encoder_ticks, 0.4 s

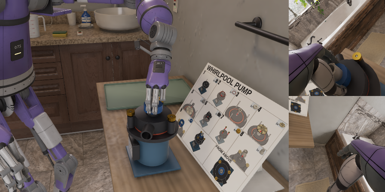R joints 17 27 25 131 36 -95 1, 392 -345 222, 0 0 -100, 100 0 0, 96, tips 15 -12 123, 21 106 124, 4 106 125, -13 107 122. L joints 111 35 -109 85 112 -37 -34, 542 59 214, 0 0 -100, -33 94 0, 53, tips 15 -12 124, 24 -80 126, 6 -79 125, -10 -43 56. Torso joints 469. Base. Camera 828 -571 596, -40 80 -45, 89 45 1
2238,2357,2330,3533,2460,972,2057,96,15,-12,123,21,106,124,4,106,125,-13,107,122,3308,2450,807,3015,3324,1624,1660,53,15,-12,124,24,-80,126,6,-79,125,-10,-43,56,469,0,0,2048

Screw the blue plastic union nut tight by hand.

2237,2357,2329,3532,2459,973,2056,96,15,-12,123,21,106,124,4,106,125,-13,107,122,3343,2450,753,3049,3265,1683,1799,56,15,-10,125,24,-82,125,6,-80,126,-10,-42,56,469,0,0,2048
